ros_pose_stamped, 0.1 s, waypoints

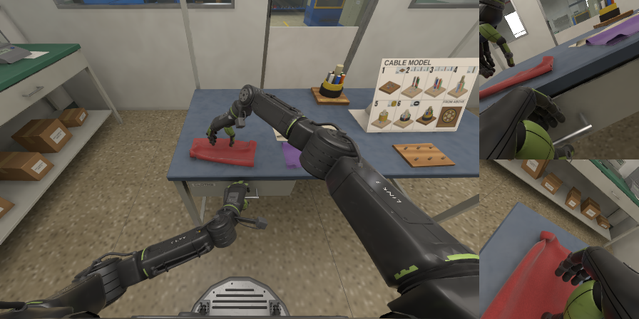R 612 70 849, 0 1 -100, 17 99 1, 55, tips 15 12 125, 21 82 126, 4 82 126, -13 83 122, -28 84 109. L 440 -26 731, 39 -30 -87, -91 0 -41, 33, tips 15 -23 124, 21 -70 125, 4 -71 125, -12 -72 122, -28 -74 109. Base. Head 0 48. Camera 102 1 1320, 67 0 -74, 0 -100 0
right_pose: {position: {x: 0.6123, y: 0.0699, z: 0.8494}, orientation: {x: 0.086, y: 0.996, z: 0.003, w: 0.001}}
right_gripper: {position: 0.0545}
right_thumb: {thumb_x: 0.0150, thumb_y: 0.0122, thumb_z: 0.1245}
right_index: {index_x: 0.0209, index_y: 0.0820, index_z: 0.1257}
right_middle: {middle_x: 0.0041, middle_y: 0.0815, middle_z: 0.1256}
right_ring: {ring_x: -0.0126, ring_y: 0.0825, ring_z: 0.1218}
right_little: {little_x: -0.0278, little_y: 0.0838, little_z: 0.1089}
left_pose: {position: {x: 0.4399, y: -0.0260, z: 0.7313}, orientation: {x: -0.661, y: 0.705, z: -0.254, w: 0.042}}
left_gripper: {position: 0.0328}
left_thumb: {thumb_x: 0.0151, thumb_y: -0.0231, thumb_z: 0.1243}
left_index: {index_x: 0.0207, index_y: -0.0705, index_z: 0.1255}
left_middle: {middle_x: 0.0041, middle_y: -0.0713, middle_z: 0.1251}
left_ring: {ring_x: -0.0124, ring_y: -0.0721, ring_z: 0.1218}
left_little: {little_x: -0.0277, little_y: -0.0740, little_z: 0.1090}
base: {forward: 0.0000, left: 0.0000, turn_left: 0.000}
head: {pan: 0.001, tilt: 0.837}

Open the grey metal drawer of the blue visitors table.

right_pose: {position: {x: 0.6122, y: 0.0700, z: 0.8494}, orientation: {x: 0.086, y: 0.996, z: 0.003, w: 0.001}}
right_gripper: {position: 0.0543}
right_thumb: {thumb_x: 0.0150, thumb_y: 0.0119, thumb_z: 0.1245}
right_index: {index_x: 0.0209, index_y: 0.0818, index_z: 0.1257}
right_middle: {middle_x: 0.0041, middle_y: 0.0812, middle_z: 0.1255}
right_ring: {ring_x: -0.0127, ring_y: 0.0829, ring_z: 0.1218}
left_pose: {position: {x: 0.4391, y: -0.0254, z: 0.7276}, orientation: {x: -0.661, y: 0.705, z: -0.254, w: 0.042}}
left_gripper: {position: 0.0327}
left_thumb: {thumb_x: 0.0150, thumb_y: -0.0229, thumb_z: 0.1241}
left_index: {index_x: 0.0207, index_y: -0.0719, index_z: 0.1255}
left_middle: {middle_x: 0.0040, middle_y: -0.0716, middle_z: 0.1251}
left_ring: {ring_x: -0.0125, ring_y: -0.0723, ring_z: 0.1218}
left_little: {little_x: -0.0276, little_y: -0.0739, little_z: 0.1090}
base: {forward: 0.0001, left: -0.0001, turn_left: 0.000}
